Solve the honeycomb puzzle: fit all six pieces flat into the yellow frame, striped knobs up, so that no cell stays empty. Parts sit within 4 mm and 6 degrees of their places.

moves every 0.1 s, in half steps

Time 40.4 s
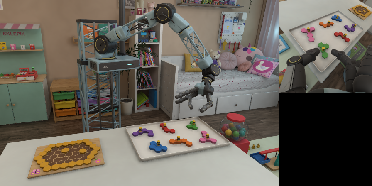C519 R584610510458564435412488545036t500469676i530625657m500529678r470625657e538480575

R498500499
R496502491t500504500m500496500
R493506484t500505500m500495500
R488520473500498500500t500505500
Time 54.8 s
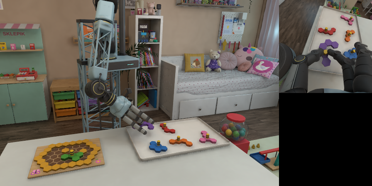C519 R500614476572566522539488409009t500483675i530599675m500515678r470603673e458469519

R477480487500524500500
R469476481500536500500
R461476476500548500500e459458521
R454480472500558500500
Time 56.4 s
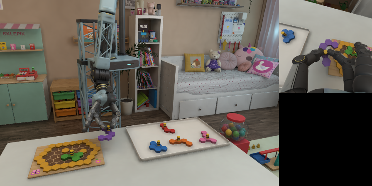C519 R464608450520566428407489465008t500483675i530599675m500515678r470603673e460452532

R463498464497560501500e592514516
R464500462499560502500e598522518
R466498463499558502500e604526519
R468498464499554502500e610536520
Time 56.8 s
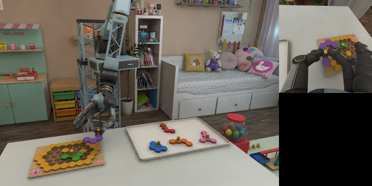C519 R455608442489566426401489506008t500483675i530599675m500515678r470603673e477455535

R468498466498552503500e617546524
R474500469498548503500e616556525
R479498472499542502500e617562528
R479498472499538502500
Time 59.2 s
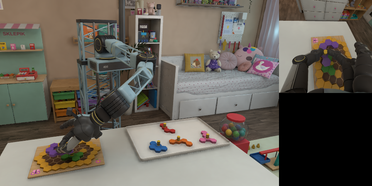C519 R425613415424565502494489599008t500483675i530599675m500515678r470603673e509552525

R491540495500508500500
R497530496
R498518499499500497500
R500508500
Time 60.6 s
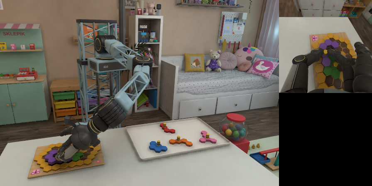C519 R424621414424565504496489599008t500483675i530599675m500515678r470603673e504555522

R500506500
R500506500
R500506500
R500508500
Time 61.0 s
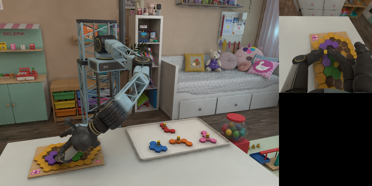C519 R424622414424565504496489599008t500483675i530599675m500515678r470603673e503556522

R500508500e497512501
R500508500
R500506500
hold
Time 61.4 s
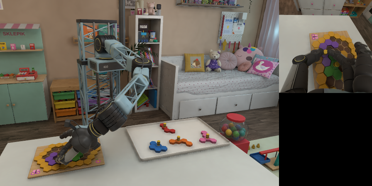C519 R424624414424565504496489599008t500483675i530599675m500515678r470603673e503558522

hold
Rt500510496m500484493r500505497
R500502500t500504499m500494498r500502499
Rt500499500m500501500r500501500
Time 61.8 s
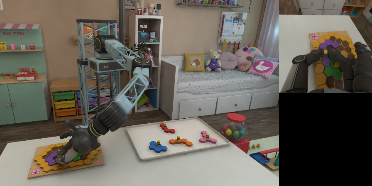C519 R424624414424565504496489599011t500482676i530599675m500517678r470604673e503558522

Rr500498501
Rt500499500
R499500502t500499500m500500499r500498501
R499488502t500497500i500503498m500502500r500501499
R502474501t500493500i500510494m500507500r500508495
R506458501t500492500i500515491m500508500r500515490
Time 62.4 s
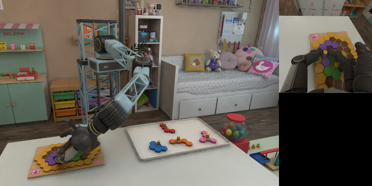C519 R424622414424565504496489599017t500479676i530601673m500519678r470604672e504557522

R515448506500496500500t500494500i500516489m500506500r500514490
R535446515500488500500t500497500i500514489m500502500r500510493
R559452526500482500500i500511491r500505495
R583468537500474500500i500508493r500505496e599484578
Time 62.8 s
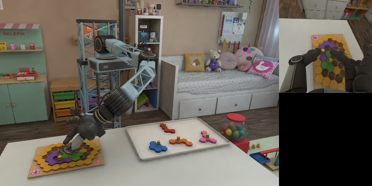C519 R431611417425566498488489599028t500473676i530619661m500525678r470617663e514550528

R596484542501470503500i500505496r500507494e601496590
R606494545501466503500r500506495e600496601
R609496547501466503500e595490610
R612500550499464502500e588486613
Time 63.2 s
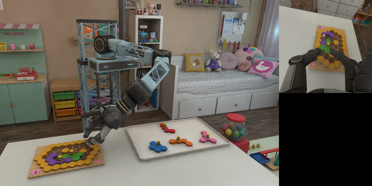C519 R452609426427565480464489593028t500473676i530624657m500524678r470623659e535548550

R616500551502464501500e578482614
R616500551502462501500r500502498e570478614
R616500551502462501500e560478611
R616500551499464502500
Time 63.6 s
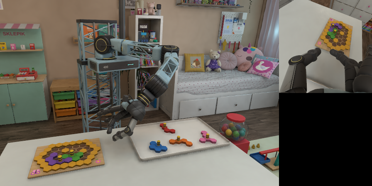C519 R476609437435565460440488579028t500473676i530624657m500524678r470623659e550543574

R616500551499464502500
R614502550500462500500r500503497
R614502550500462500500
R613508549500462500500
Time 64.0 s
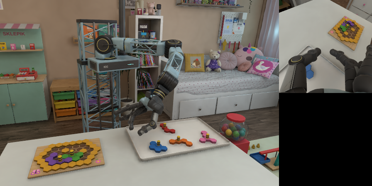C519 R501609447448564443420488560028t500473676i530624657m500524678r470623659e558536596

R613516549500462500500e517464580
R601520545500466500500
R586524539500472500500
R563524526500478500500
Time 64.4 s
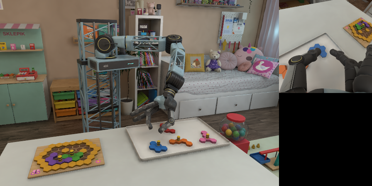C519 R523614457463564432408488538028t500473676i530624657m500524678r470622659e561529611

R540516515500486500500
R518508508
R507504504
R500502500
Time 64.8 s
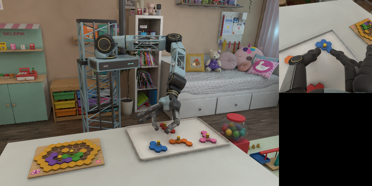C519 R528616459468564430406488532028t500473676i530624657m500524678r470622659e561528614

hold
hold
hold
R496500491t500502500m500498500r500502498
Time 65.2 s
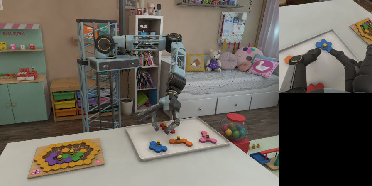C519 R528616459468564430406488532028t500473676i530624657m500524678r470622659e561528613

R493504480t500503499i500499501m500496499
R486514467t500501500i500501500m500499500
R485522462500498500500t500502499i500500501m500497499
R485530462t500501500i500501500m500501500r500504496
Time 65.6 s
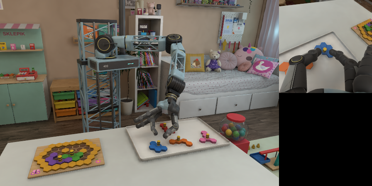C519 R526619452468564430406488532023t500475675i530624657m500522677r470621660e560529607

R487534470m500500501r500503497
R494530483t500504501m500497501
R498522495t500507501m500493501
R500510500t500504500m500495500
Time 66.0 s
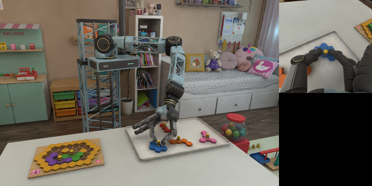C519 R525625449468564430406488532015t500479676i530624657m500518679r470621661e559533601

Rt500505500m500494500r500504496
Rt500502499m500497499
Rt500507498i500498502m500489496r500502498
Rt500512495i500494505m500482492r500498501
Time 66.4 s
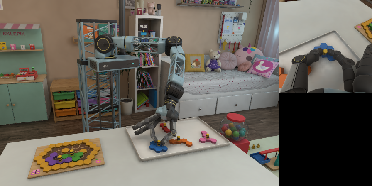C519 R524625449468564430406488532010t500481676i530624658m500515678r470619662e559533601

R500498500t500514494i500490508m500479490r500495504
R500492500t500514494m500480491r500494505
R500484500i500492506r500495503
R500470500i500492505m500479491r500497502
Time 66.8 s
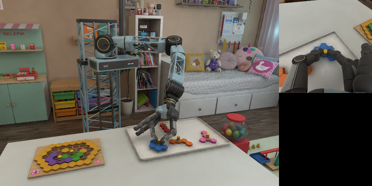C519 R525623449468564430406488532009t500482675i530613666m500514678r470610669e559531601

R500458500i500492505r500497502
R498456499i500492505r500494504
R497464501i500492505r500495503
R500480500i500492505
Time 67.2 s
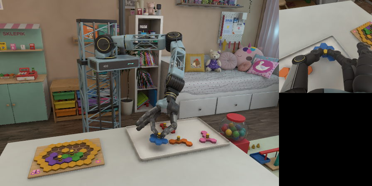C519 R524615449468564430406488532009t500482675i530603672m500514678r470605672e559525602

hold
Ri500496502r500497501
R498500499
R497498501r500496502
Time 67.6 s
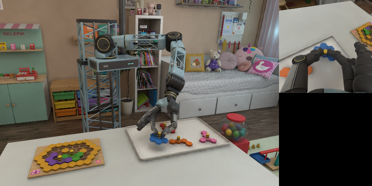C519 R524615449468564430406488532009t500482675i530598675m500514678r470602673e559525602

R488494500500498500500i500499500r500495502
R478490499500494500500
R469488499500492500500i500498500r500496502e485424469
R464490498500490500500i500497501r500497501e478412458
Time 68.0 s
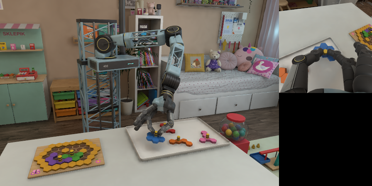C519 R520613448471564428405488527009t500482675i530596676m500514678r470597675e558516599

R463490500500490500500e467398448
R462488499501492498500
R463488500501492498500
R462490499500490500500e426384415
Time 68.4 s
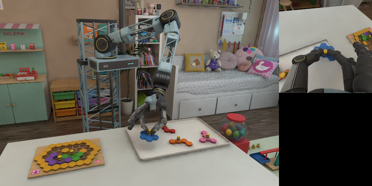C519 R512611448476564426403488521009t500482675i530594676m500514678r470595676e548492585

R459490500500488500500e420398417
R457490499501486498500e421414424
R455490498501486498500e427432434
R454492500501486498500e433448443
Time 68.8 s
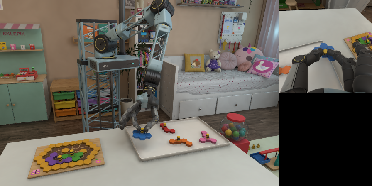C519 R503609448484563424401488511008t500482675i530594676m500514678r470595676e533474570

R448494499501486498500e433454444
R435496498501482498500e428460440
R423498499500478500500e429468438
R419498498500476500500e434478441
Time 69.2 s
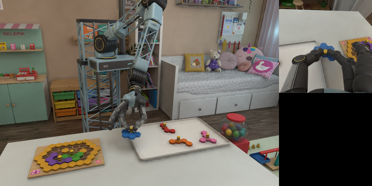C519 R490608447494563423401488497008t500482675i530594676m500514678r470595676e520466558

R411500499501474498500e442492443
R407500499501474498500e434494438
R404502500501474498500e413492429
R402500499499472497500e399492426
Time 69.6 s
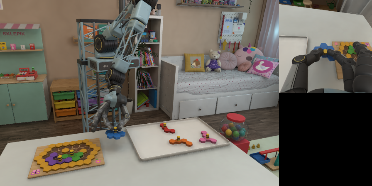C519 R471608447510563423403489479008t500482675i530594676m500514678r470595676e506464545

R401500498500470500500
R396500497500470500500
R393500495500470500500e391508433
R387502494501468498500e393520434
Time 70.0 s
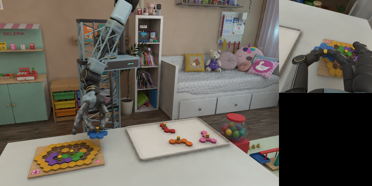C519 R450608446526563427410489458008t500482675i530594676m500514678r470595676e484464530

R384504495501466498500
R390514496499470497500
R406526496498476499500
R437538497500482500500e446556457
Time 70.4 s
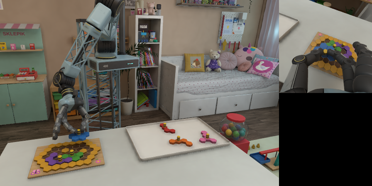C519 R430612445541562433420490441008t500482675i530594676m500514678r470595676e463472518

R467542498500490500500e470552467
R485538498500496500500e485540478
R494528499
R500516500
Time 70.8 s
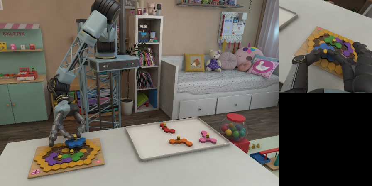C519 R427619445543562435422491439008t500482675i530594676m500514678r470595676e458480513

R502506501499500502500
hold
hold
hold
R500502500
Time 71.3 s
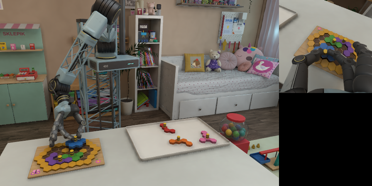C519 R427619445543562435422490439008t500482675i530594676m500514678r470595676e459481512

R500506500
R500510500502500501500
R497510501
R497508501
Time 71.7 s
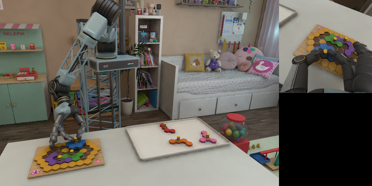C519 R427621445543563435422490438008t500482675i530594676m500514678r470595676e459482512

R500506500
R500506500
R500506500
R500506500
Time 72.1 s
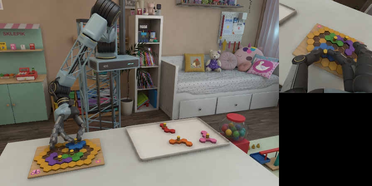C519 R427623445543563435422490438008t500482675i530594676m500514678r470595676e458483511

R500508500
R499508502
hold
hold
Rm500481492
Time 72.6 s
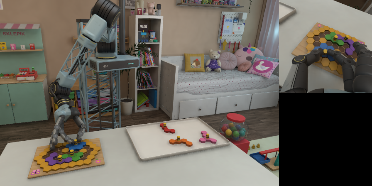C519 R427624445543563435422490439008t500482675i530594676m500514678r470595676e458484511

R500500500t500506498m500491497
R500502500t500499500m500499500
Rm500501500
Rt500499500
Rt500499500
R500498500t500498500m500501500
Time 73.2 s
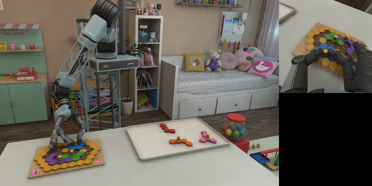C519 R427624445543563435422490439013t500480676i530594676m500517678r470595676e458485511

R500488500t500494500i500504498m500506500r500504498
R502476501t500492500i500516492m500509500r500515492
R507460504500502500500t500494500i500520489m500507500r500517491e514466517
R515448506500506500500t500497500i500519488r500520487e524452527
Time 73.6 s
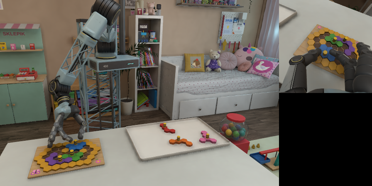C519 R427620445542563435421490439026t500474676i530607670m500524678r470607670e459480513

R538446514500514500500i500514490r500516489e544440540
R562452525500522500500i500511491r500512491e563434551
R584468535502528501500e577438559
R595486539502532501500i500504496r500503497e582446562
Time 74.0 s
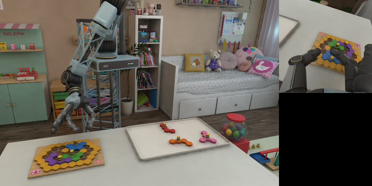C519 R438610450533563430413490451028t500473676i530622659m500525678r470623659e471467523

R594496541499534502500
R589498538499534502500i500502499
R584500538502532501500e601484565
R584500535502530501500e603490571
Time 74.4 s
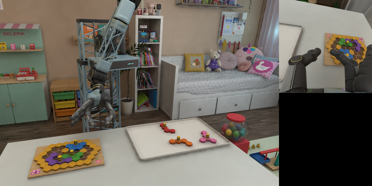C519 R456609458514564424404490473028t500473676i530625656m500525678r470624657e490461536

R582502534502530501500e601496574
R580502533499530502500e584492572
R577500531499528502500e561488563
R571500528500526500500e545486555
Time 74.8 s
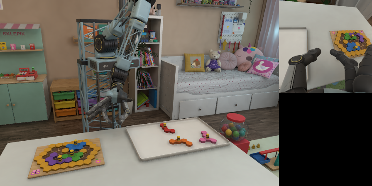C519 R472609466498564423401489494028t500473676i530625657m500525678r470625657e506459551

R568500526500524500500e542488553
R566500525502524501500e542494553
R562500525502524501500e550502558
R556500522502522501500
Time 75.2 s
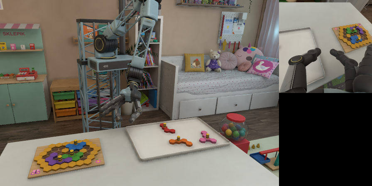C519 R486609472485565425401489511028t500473676i530625657m500525678r470625657e515457562

R553500520501520503500
R553500520499518502500
R550500521500520500500
R542500519500518500500
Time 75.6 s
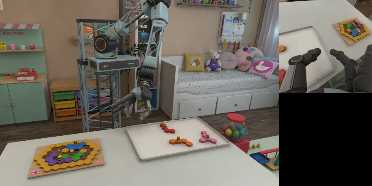C519 R496610477474565429404489525028t500473676i530625657m500525678r470625657e530463578

R540498515499514502500
R534498512499512502500e544532556
R534498512500512500500e518512529
R530500512500514500500e496494500
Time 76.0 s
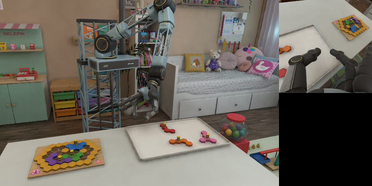C519 R504609480467565431407489534028t500473676i530625657m500525678r470625657e539468590

R530502512500514500500e479482479
R532502513500514500500e472476468
R540500518502516501500e472478464
R563500523502524501500
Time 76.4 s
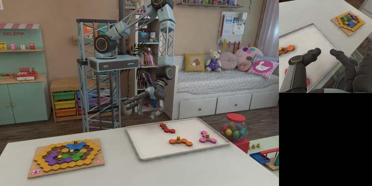C519 R512609483460565435411489543028t500473676i530625657m500525678r470625657e534464585

R578502529501530498500
R593508535501534498500
R605514542503540499500
R608522544502540501500
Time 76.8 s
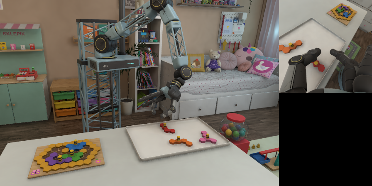C519 R530611491446565447424488564028t500473676i530625657m500525678r470625657e533467578

R598528538502536501500e531568481
R573526529501528498500e527560488
R548518517501518498500
R524510506500510500500
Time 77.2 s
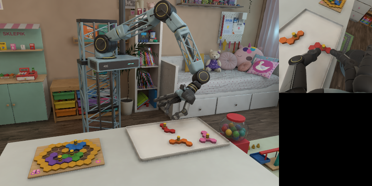C519 R546616498436566461439487578028t500473676i530625657m500525678r470625657e538479575

hold
hold
R498500499
hold
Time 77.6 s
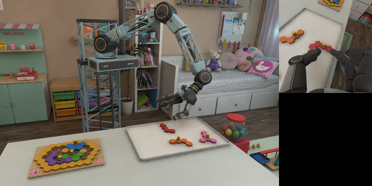C519 R547616498435566462440487579028t500473676i530625657m500525678r470625657e539481574

R495500497t500501500m500498500
R489500491t500504499i500498502m500494498r500498502
R477506483t500501500i500499500m500498500r500500501
R469518474t500502499m500497499
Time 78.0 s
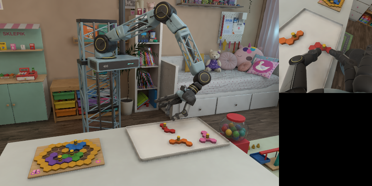C519 R545617497435566462440487579023t500475675i530624658m500521677r470624657e538481573

R465526472t500500501i500501499m500501501
R468532475i500505496
R479532484t500502501i500505496m500498501r500501499
R489526491t500505500m500495500
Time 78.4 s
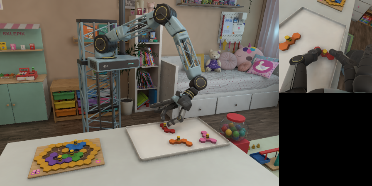C519 R539623492435566462440487579023t500475676i530624657m500522678r470623658e538484569

R497514498t500506500
Rt500506500m500494500
Rt500506500m500495500
Rt500503499i500501499m500496499
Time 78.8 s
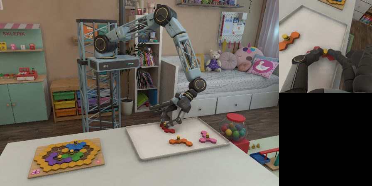C519 R539625491435566462440487579012t500481676i530623658m500516679r470623658e538486568

R500500500t500508497i500498502m500488495r500498501
Rt500512495i500494505m500481491r500494505
R500496500t500511495i500491507m500483492r500491507
R500490500t500512495i500490507m500482492r500493505
